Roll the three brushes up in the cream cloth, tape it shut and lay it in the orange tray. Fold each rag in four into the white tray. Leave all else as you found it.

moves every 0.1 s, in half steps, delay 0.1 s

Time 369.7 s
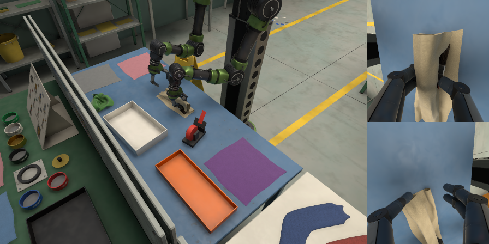C546 R463715553525596515582471549062t500460646i512539647m488539647e517690612 L494724508529593522427537443000t500506642i512494644m488494645e570688529

R508492495488498519500m500502500 L504500502483502522500
R507492496488500519500t500498500i500502500m500503500 L502500503482502523500
R507492496488500519500 L503500501482500523500t500497499
R507492496488498519500t500498500i500502500m500502500 L503500501483500522500
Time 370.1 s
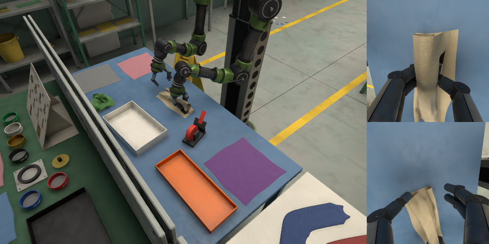C546 R464714552514599508584483551065t500458646i512541647m488541647e522691617 L494724508517598513422521441000t500506642i512494644m488494645e578690532

R508494497490498518500 L504500502485500521500
R508494497491498515500 L502500503486500519500
R506494498491500513500 L503500501490500514500i500503499
R503496498494500509500 L503500501492500510500
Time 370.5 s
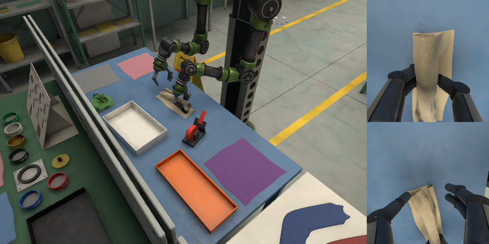C546 R464713551504600502585496552068t500457646i512542647m488542647e526691621 L494724507504600503420505440000t500506642i512494644m488494645e586691534

hold
L501500502
hold
hold
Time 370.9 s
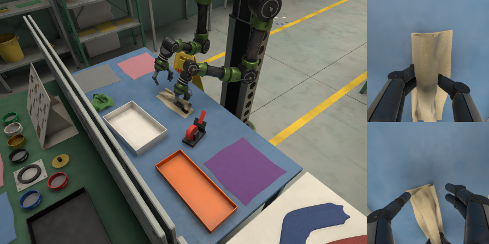C546 R464713551500600499585500553068t500457646i512542647m488542647e527691623 L494725507500600500420500440000t500506642i512494645m488494645e589691535

hold
hold
hold
hold
hold
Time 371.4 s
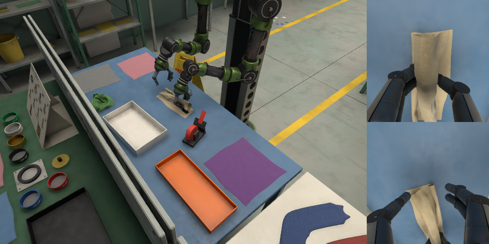C546 R464713551500600499585500553068t500457646i512542647m488542647e527691623 L493725507500600500420500440000t500506642i512494645m488494645e589691535

Lt500497499m500503499
Lt500499500i500501500m500501500
Lt500504502i500497501m500497501
Lt500508503i500493502m500493502
Lt500509503i500492502m500493502
Li500494501
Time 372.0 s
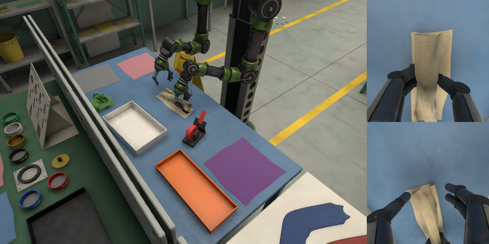C546 R464713551500600499585500553068t500457646i512542647m488542647e527691623 L493725507500600500420500440000t500507643i512493645m488493645e589691535

hold
Lt500501500m500499500
Lt500501499i500499500m500499499
Lt500503499i500497500m500497499
